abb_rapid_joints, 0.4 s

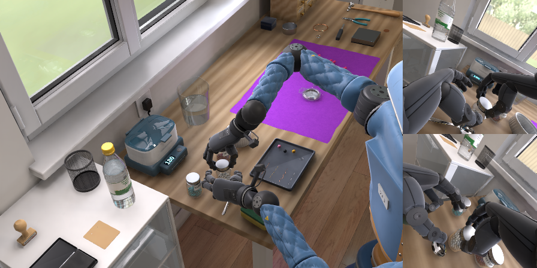R joints 114 72 -99 124 57 -74 72, 561 -344 825, 0 0 -100, 97 -25 0, 35, tips 17 19 124, 26 70 124, 6 72 125, -14 43 56. L joints 86 -3 -86 78 28 -29 119, 571 -285 839, -16 -89 -44, -98 18 0, 65, tips 17 -6 124, 27 -87 125, 6 -88 125, -13 -40 67. Torso joints 175. Camera 735 634 1847, -9 -74 -66, -97 21 -10
T_ROB_R: MoveAbsJ [113.8,72.0,-99.1,123.9,56.8,-74.1,72.1], vmax, fine, tool0;
T_ROB_R: g_MoveTo 35.3;
T_ROB_R: Set_thumb [17.2,19.5,123.7];
T_ROB_R: Set_index [25.7,70.4,124.2];
T_ROB_R: Set_middle [5.6,72.1,124.8];
T_ROB_R: Set_ring [-13.6,43.0,55.8];
T_ROB_L: MoveAbsJ [86.3,-3.3,-85.9,78.2,28.5,-29.2,119.3], vmax, fine, tool0;
T_ROB_L: g_MoveTo 65.1;
T_ROB_L: Set_thumb [16.7,-5.9,123.6];
T_ROB_L: Set_index [27.3,-87.5,125.0];
T_ROB_L: Set_middle [5.6,-87.7,124.8];
T_ROB_L: Set_ring [-13.1,-40.2,66.7];
Set_torso [175.0];

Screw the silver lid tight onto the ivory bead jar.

T_ROB_R: MoveAbsJ [113.7,72.4,-98.1,117.7,59.1,-71.2,65.7], vmax, fine, tool0;
T_ROB_R: g_MoveTo 20.0;
T_ROB_R: Set_thumb [19.0,37.5,120.4];
T_ROB_R: Set_index [24.7,62.4,122.3];
T_ROB_R: Set_middle [5.6,62.6,122.2];
T_ROB_R: Set_ring [-13.6,43.0,55.7];
T_ROB_L: MoveAbsJ [86.2,-3.4,-85.9,78.1,28.5,-29.2,119.3], vmax, fine, tool0;
T_ROB_L: g_MoveTo 65.3;
T_ROB_L: Set_thumb [16.6,-5.9,123.6];
T_ROB_L: Set_index [27.0,-87.3,125.0];
T_ROB_L: Set_middle [5.6,-87.5,124.7];
T_ROB_L: Set_ring [-13.1,-40.2,66.8];
